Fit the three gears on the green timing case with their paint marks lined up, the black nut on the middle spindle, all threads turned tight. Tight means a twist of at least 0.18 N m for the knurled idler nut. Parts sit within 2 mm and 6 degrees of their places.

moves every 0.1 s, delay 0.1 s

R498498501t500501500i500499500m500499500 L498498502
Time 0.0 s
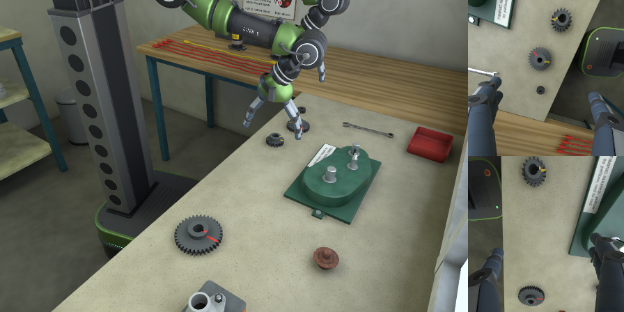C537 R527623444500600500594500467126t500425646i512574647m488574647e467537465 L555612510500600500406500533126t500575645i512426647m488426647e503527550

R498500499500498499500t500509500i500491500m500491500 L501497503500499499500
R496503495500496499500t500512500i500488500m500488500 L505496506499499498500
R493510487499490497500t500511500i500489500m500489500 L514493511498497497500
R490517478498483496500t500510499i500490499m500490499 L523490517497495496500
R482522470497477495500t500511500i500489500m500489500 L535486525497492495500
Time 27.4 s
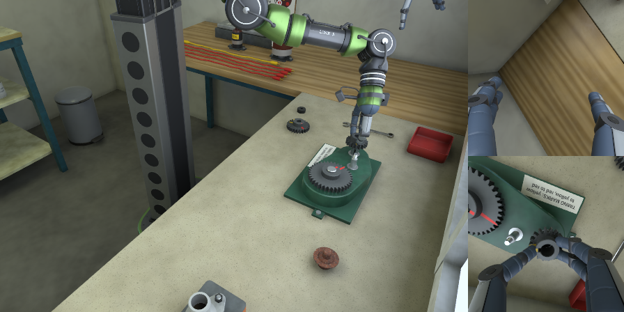C537 R588631446500600502516498599026t500479644i512522646m488522646e508550468 L669581566541591499411539476126t500575645i512426647m488426647e574521574

R499505499
R498505499
R499505500
R498505500
R499505500
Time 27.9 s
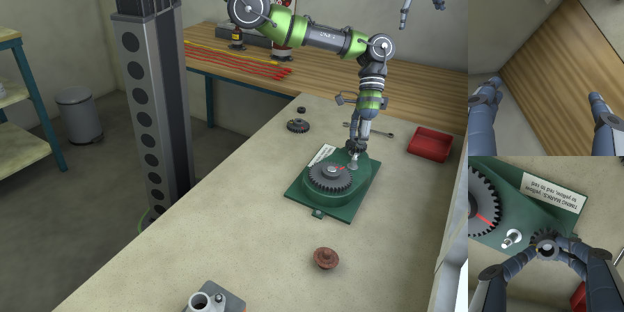C537 R588634446500600502516498599026t500479644i512522646m488522646e509549468 L669581566541591499411539476126t500575645i512426647m488426647e574521574

R499505500
R499505500
R498505500
R498505500
R499505500
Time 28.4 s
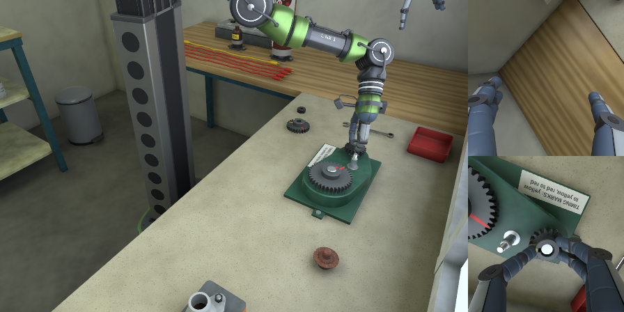C537 R588637446500600502516498599026t500479644i512522646m488521646e511548468 L669581566541591499411539476126t500575645i512426647m488426647e574521574

R499505500
R499503500
hold
hold
hold
R498500500t500512496i500489497m500490497
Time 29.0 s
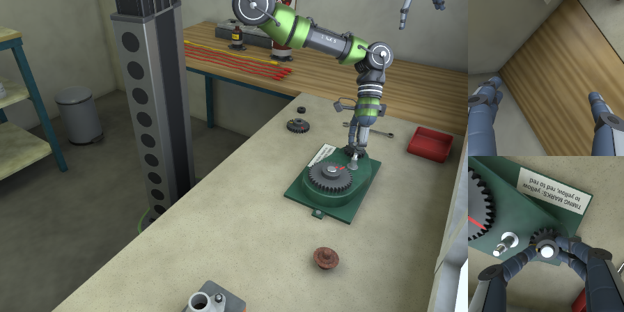C537 R589639446500600502516498599026t500479644i512522646m488521646e512547468 L669581566541591499411539476126t500575645i512426647m488426647e574521574

Rt500501500i500499500m500499500
Rt500499500i500501500m500501500
Rt500498500i500503500m500503500
Rt500497500i500504500m500504500
Rt500493500i500507500m500507500
Rt500492500
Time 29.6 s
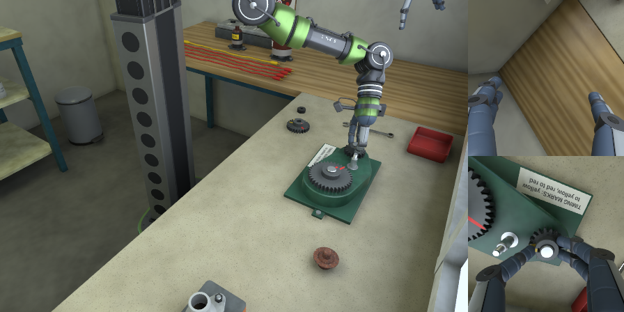C537 R589639446500600502516498599033t500475645i512525646m488525646e512548468 L669581566541591499411539476126t500575645i512426647m488426647e574521574

Rt500491501
R499499499t500497501
hold
R499498499
R498497500
R498496500
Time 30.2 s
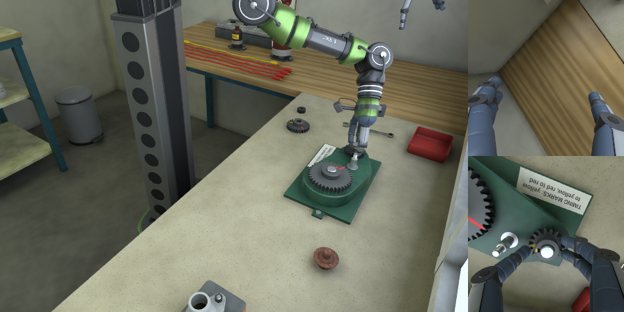C537 R589639446500600502516498599045t500468646i512530646m488530646e512547468 L669581566541591499411539476126t500575645i512426647m488426647e574521574

R498496500
R498493500
R498488500
R496483504500497500500
R492479512500493500500
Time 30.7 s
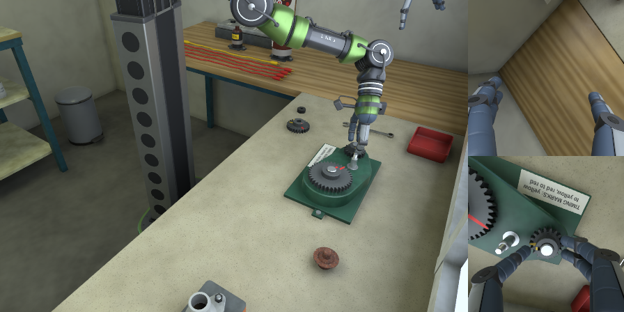C537 R588637446500600502516498599045t500468646i512530646m488530646e511548468 L669581566541591499411539476126t500575645i512426647m488426647e574521574

R485480524500486500500t500495500i500506500m500506500
R478485538500479500500
R471494549500472499500i500505500
R467503557500468499500
R465510560499466499500
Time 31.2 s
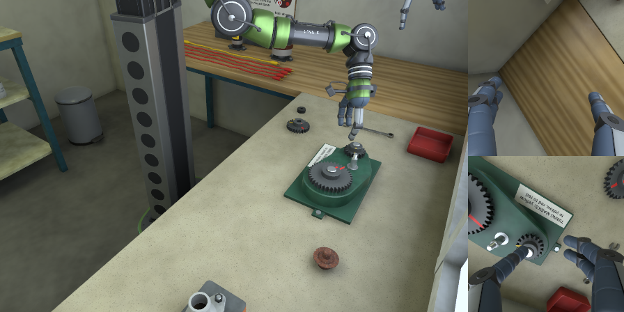C537 R582630457499600502494498600054t500464646i512535646m488535646e496556473 L669581566541591499411539476126t500575645i512426647m488426647e574521574

R465514561499465499500
R464517561500465499500
R465518561500465500500
R466518558500467500500
R469516553500471500500
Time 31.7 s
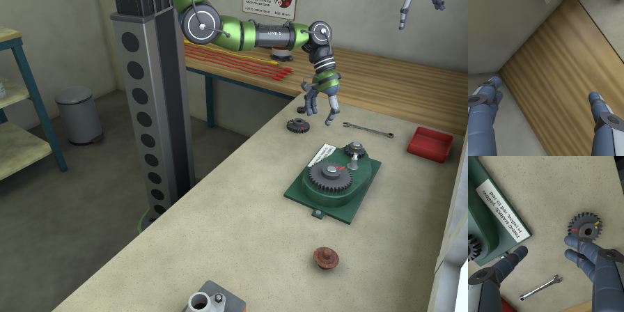C537 R568636483500600500446500584055t500463646i512536646m488536646e476562476 L669581566541591499411539476126t500575645i512426647m488426647e575521574

R475513542501477500500
R483508529501483499500
R489505517501490500500
hold
hold
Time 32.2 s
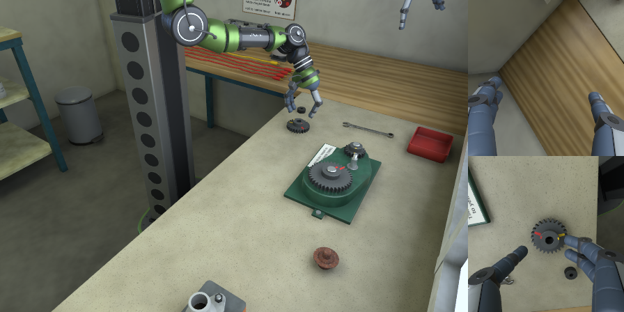C537 R558641500500600499422501563055t500463646i512536646m488536646e468563476 L669581566541591499411539476126t500575645i512426647m488426647e575521574

hold
hold
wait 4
R499505499
R499511499501500500500t500503500i500497500m500497500
R499518499501500501500t500507499i500495500m500496500
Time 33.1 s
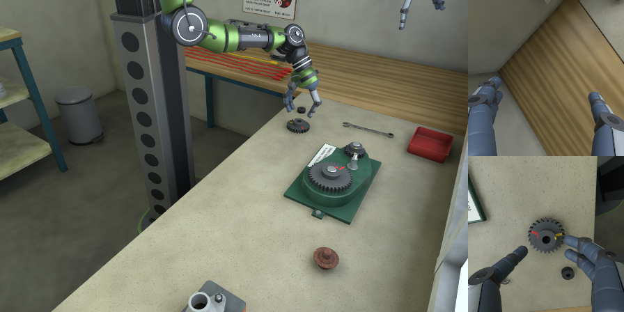C537 R558642501500600500421500561055t500463646i512536646m488536646e468563476 L669581566541591499411539476126t500575645i512426647m488426647e575521574

R499523499t500503500i500497500m500497500
R500521499501500501500t500509500i500490500m500490500
R499517499t500511500i500488500m500488500
R499511499t500511500i500488500m500488500
R499506500t500505499i500497499m500497499
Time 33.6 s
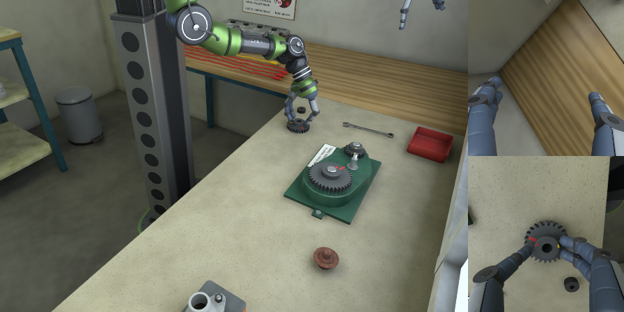C537 R558650501498600501421498561037t500473645i512527647m488527646e471563477 L669581566541591499411539476126t500575645i512426647m488426647e575521574

R499504499t500511496i500493497m500491497
R499503499t500520491i500486494m500484494
Rt500524489i500481493m500480493
Ri500482494
Rt500523490i500480494m500479493
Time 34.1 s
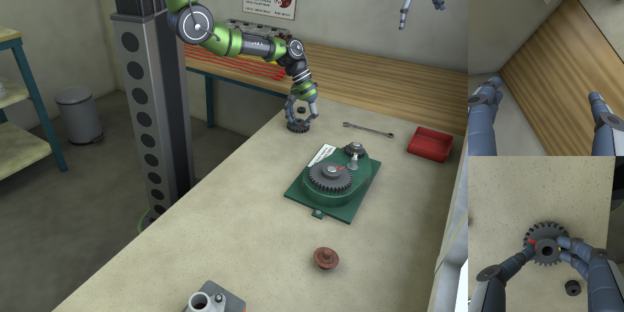C537 R558652501498600501421498561030t500477644i512524646m488525646e472563478 L669581566541591499411539476126t500575645i512426647m488426647e575521574

Rt500523491
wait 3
R498499500
R498497500
R498493499
R499486497500501500500
R501478494500503499500
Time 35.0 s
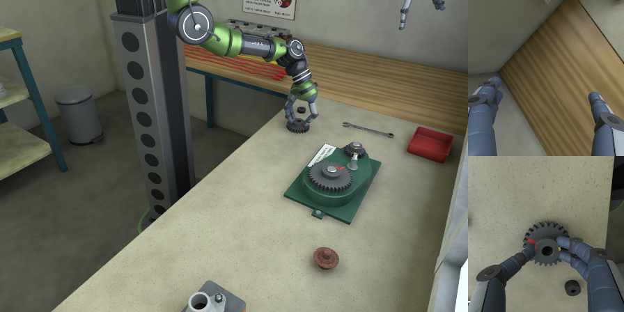C537 R558652501498600501421498561030t500477644i512524646m488525646e471563478 L669581566541591499411539476126t500575645i512426647m488426647e575521574

R505470485500508499500
R508464475500514500500
R513463461500521500500
R516465451499528500500
R519470442499533500500
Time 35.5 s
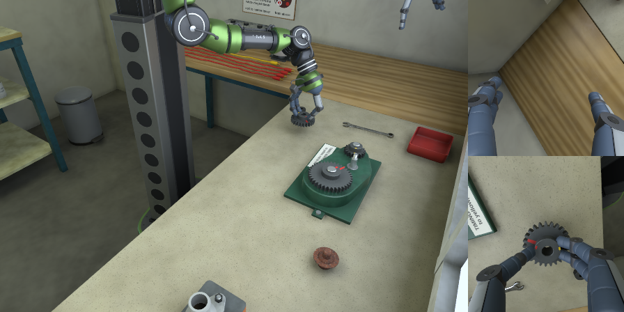C537 R560640493499600502430498572030t500477644i512524646m488525646e470563476 L669581566541591499411539476126t500575645i512426647m488426647e575521574

R521474437499536500500
R522476434499537500500
R522478434499538500500
R522479433499538500500
R521480434499537499500
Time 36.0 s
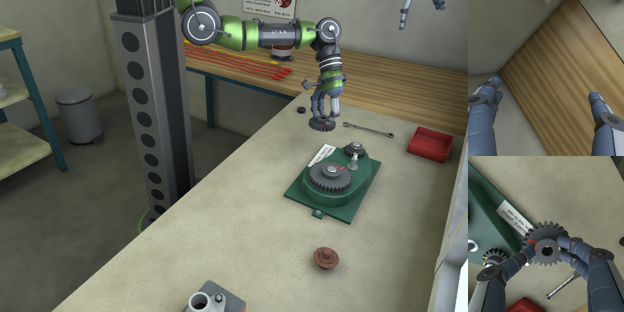C537 R569630470499600502469498595030t500477644i512524646m488525646e480562474 L669581566541591499411539476126t500575645i512426647m488426647e575521574

R521484434499537500500
R520489437499536500500
R518495443499532500500
R515500451499527500500
R510502464499520499500
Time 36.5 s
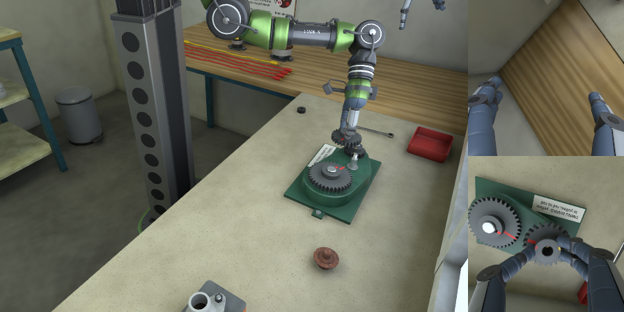C537 R579625440500600501528499596030t500477644i512524646m488525646e499555467 L669581566541591499411539476126t500575645i512426647m488426647e574521574

R506502477500513499500
R502500489500507499500
hold
hold
hold
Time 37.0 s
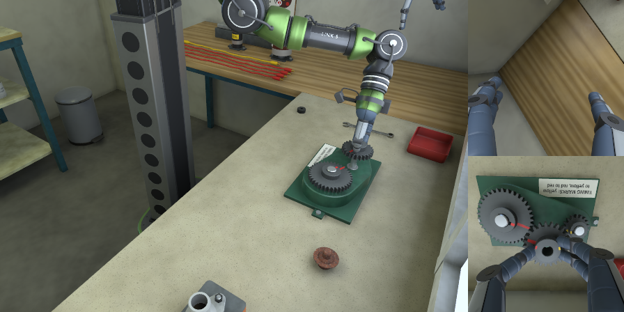C537 R583626430501600501546498589030t500477644i512524646m488525646e507550462 L669581566541591499411539476126t500575645i512426647m488426647e574521574

hold
R499498500500500500500
R499499500
R498500500501501500500
R498500501
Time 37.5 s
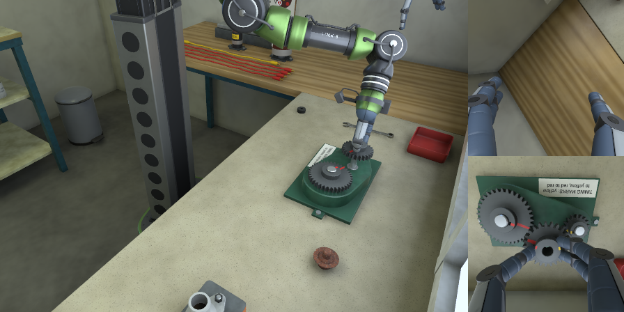C537 R583627430501600501547499588030t500477644i512524646m488525646e507550462 L669581566541591499411539476126t500575645i512426647m488426647e574521574

R498501500
R499502500501500500500
R499503500
R499503500
R498504500
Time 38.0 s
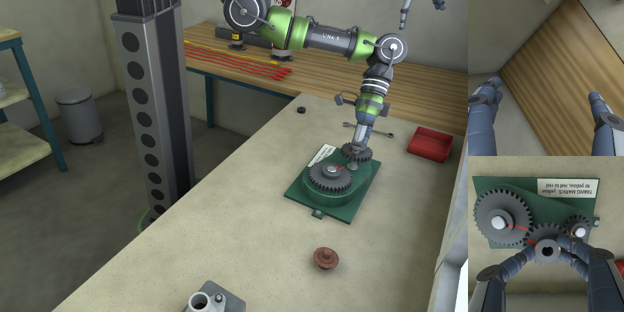C537 R583628430501600502547497588030t500477644i512524646m488525646e508550462 L669581566541591499411539476126t500575645i512426647m488426647e574521574

R498504500
R498504500
R499504500
R499504500
R499504500
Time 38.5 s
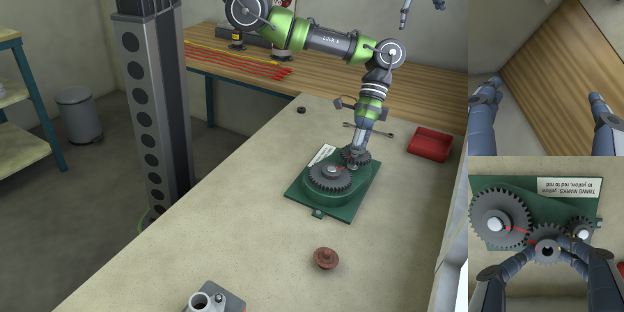C537 R583631430501600503547497588030t500477644i512524646m488525646e509549462 L669581566541591499411539476126t500575645i512426647m488426647e574521574

R498504500
R498505500
R499504500
R499504500
R499504500
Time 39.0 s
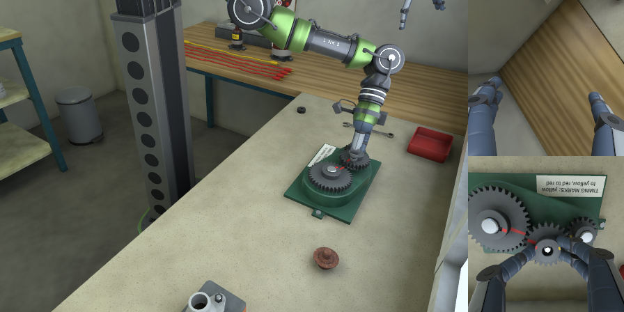C537 R583634431501600503547497588030t500477644i512524646m488525646e510548461 L669581566541591499411539476126t500575645i512426647m488426647e574521574

R498504500
R498504500
R498504500
R498504500
R499504500
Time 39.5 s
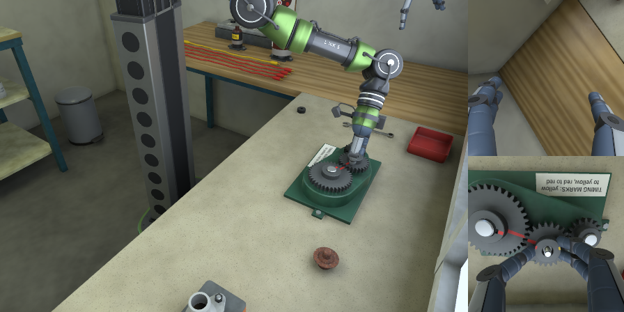C537 R583637431501600503547497588030t500477644i512524646m488525646e512547461 L669581566541591499411539476126t500575645i512426647m488426647e574521574

R499504500
hold
hold
hold
Rt500522492i500480493m500479493
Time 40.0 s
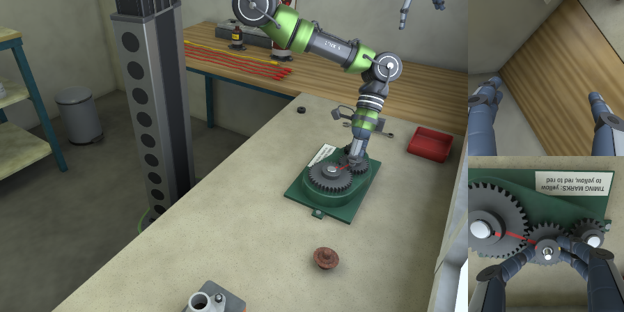C537 R583639431501600503547497588030t500477644i512523646m488525646e513546461 L668581566541591499411539476126t500575645i512426647m488426647e574521574

hold
hold
R498497500
hold
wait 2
R499500500t500514495i500488496m500487496
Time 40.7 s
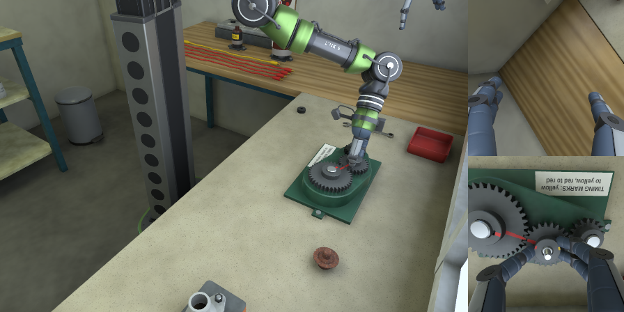C537 R583639431501600503547497588030t500477644i512523646m488524646e513546461 L669581566541591499411539476126t500575645i512426647m488426647e574521574

Rt500502500i500498500m500498500
Rt500499500i500501500m500501500
Rt500498500i500503500m500503500
R498501499t500497500i500504500m500504500
Rt500494500i500507500m500506500
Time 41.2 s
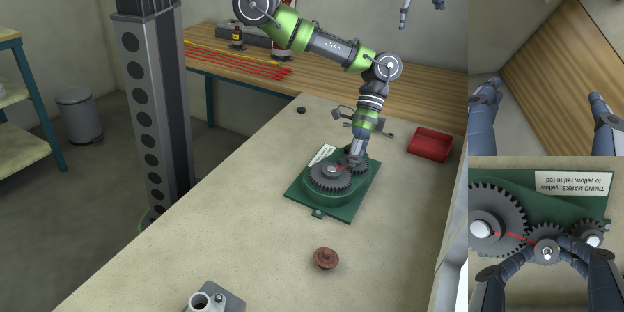C537 R583639431501600502547497588034t500474645i512525646m488526646e513546461 L668581566541591499411539476126t500575645i512426647m488426647e574521574

Rt500492500
Rt500491501
Rt500492501
Rt500493501
R497500500t500495501
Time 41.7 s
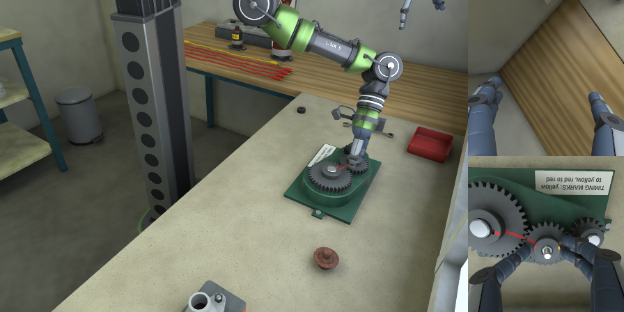C537 R583639431501600502547498588048t500467645i512532646m488532646e514546461 L669581566541591499411539476126t500575645i512426647m488426647e574521574

R497499500t500498501
R498497500
Rt500504500i500497500m500497500
R498494499t500509498i500494499m500494499
R498490499t500512498i500493499m500492499
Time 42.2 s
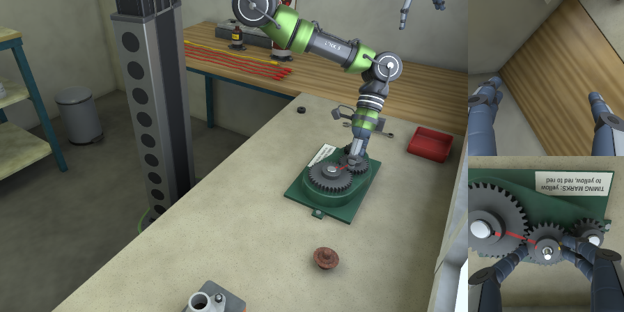C537 R583639431501600502547497588051t500464646i512531646m488532646e513546461 L669581566541591499411539476126t500575645i512426647m488426647e574521574

R498484501t500499500i500503500m500503500
R498477505500499500500i500505501m500505501
R496474512500496500500t500495501i500505501m500505501
R495473523500492500500
R492476535500488500500
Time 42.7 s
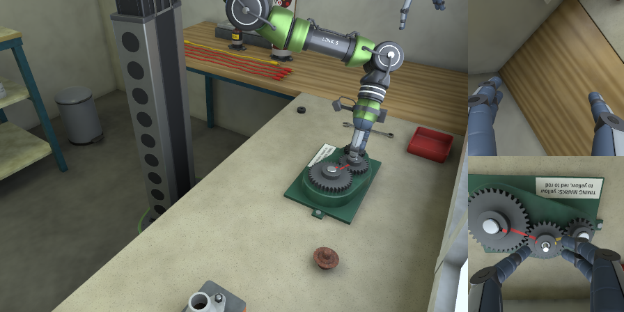C537 R583632432501600502546497589047t500467645i512531646m488531646e508549462 L669581566541591499411539476126t500575645i512426647m488426647e574521574

R490482549499484500500
R488489558499481500500
R487498564499479499500
R487504566500478499500
R487510567500477500500
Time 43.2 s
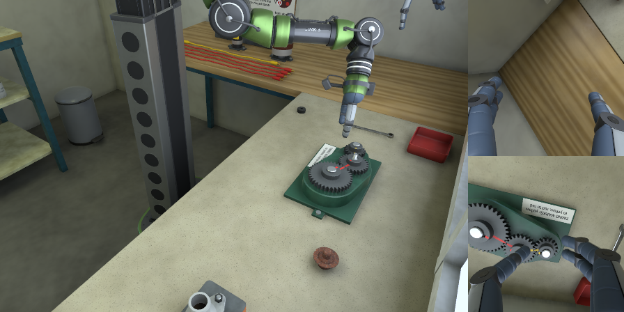C537 R579625452501600501524499597047t500467645i512531647m488531646e497556471 L669581566541591499411539476126t500575645i512426647m488426647e574521574

R488513568500477500500
R487515568500477500500
R486516568500477500500
R486516568500477500500
R487516568501477500500
